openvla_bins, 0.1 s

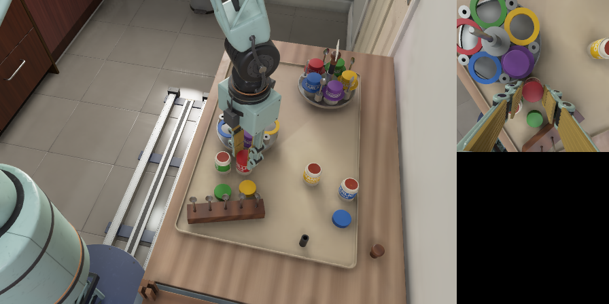R 45 6 962, 0 58 82, 66 61 -43, 44. Camera 1684, 0 -58 -81

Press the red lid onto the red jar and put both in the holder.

128 126 125 128 128 128 51
